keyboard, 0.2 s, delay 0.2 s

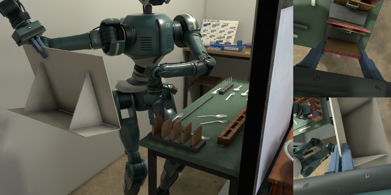R -386 231 1116, 57 81 -12, -54 26 -80, 3. L 41 538 1192, 7 100 -5, -55 0 -84, 72. Base. Camera 623, 0 34 94, 100 1 0

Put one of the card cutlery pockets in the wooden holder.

R> x3 L> d24 r31 w19 x5
